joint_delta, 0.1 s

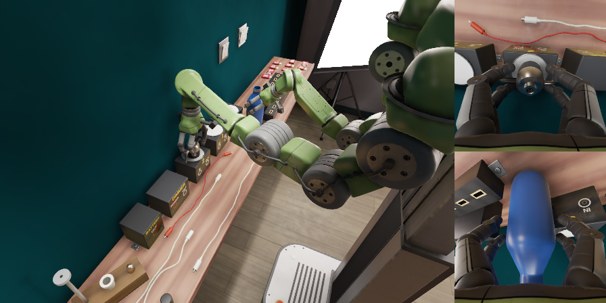R joints 22 -30 54 92 152 90 65, 517 -380 105, 59 -27 -76, 41 91 0, 90, tips 19 -53 147, 18 53 147, -18 53 147, -18 -53 146. L joints -18 29 50 28 130 134 60, 613 22 134, 1 0 -100, -3 100 0, 48, tips 19 32 146, 18 -32 146, -18 -33 146, -18 32 146. Torso joints 746. Base. Camera 214 621 766, 30 -67 -68, -91 -42 2

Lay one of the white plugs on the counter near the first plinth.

R500497502503499503499500t500500500i500500500m500500500r500500500 L500503504494496508495501t500502500i500498500m500499500r500502500 B500500500
